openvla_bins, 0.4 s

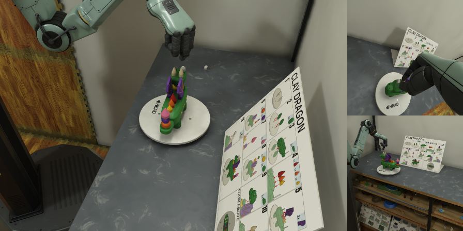R 15 -178 910, 0 72 69, 66 52 -54, 0, tips 20 43 148, 22 69 150, 8 53 89, -13 48 79. Base. Camera 715, -1 -72 -69

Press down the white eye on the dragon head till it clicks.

127 133 133 128 128 128 0 128 128 128 128 128 128 128 128 128 128 128 128 128 128 128
